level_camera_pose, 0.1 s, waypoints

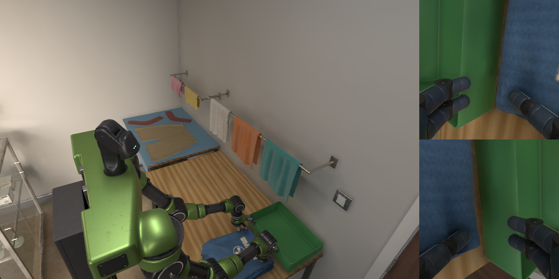R 372 1259 813, 52 75 42, 66 -66 36, 42, tips 0 -31 145, 12 29 147, -12 29 147. L 274 1259 992, 64 74 20, -66 66 -36, 42, tips 0 30 146, 12 -29 146, -12 -29 146. Base. Camera 1349, 1 54 84, 100 -3 0
R593815453552575542566434536042t500500500i500500500m500500500 L569815498564574520434566464042t500500500i500500500m500500500 B500500500

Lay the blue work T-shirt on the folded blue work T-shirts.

R592813453550576542567435536043t500499500 L568813498562576520433565463043 B500501500
